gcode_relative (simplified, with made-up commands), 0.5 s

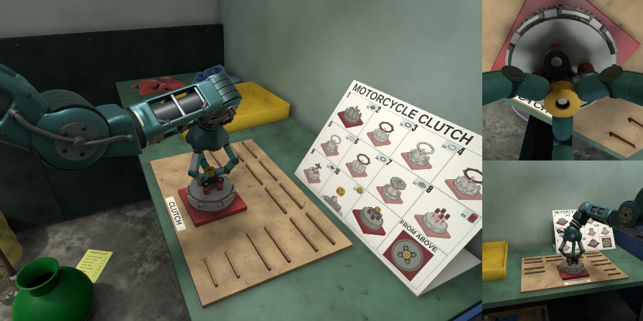R 585 -97 102, 1 0 -100, -49 -87 0, 24, tips 0 -21 136, 17 10 135, -17 10 135. Base. Camera 100 -453 546, 73 40 -56, 49 -87 1

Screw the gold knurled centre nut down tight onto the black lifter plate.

G91 G1 X0.4 Y1.1 Z0.1 A0.1 B0.3 C-51.2 S9.2
